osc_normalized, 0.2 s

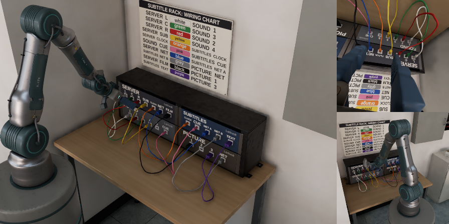R 578 -50 263, 70 -7 -71, 21 97 12, 62. Base. Camera -738 -980 1170, 76 40 -52, 46 -89 -1

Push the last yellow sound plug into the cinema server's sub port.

[-0.160, -0.023, 0.111, 0.003, 0.147, 0.000, -1.00, 0.000, 0.000, 0.000]
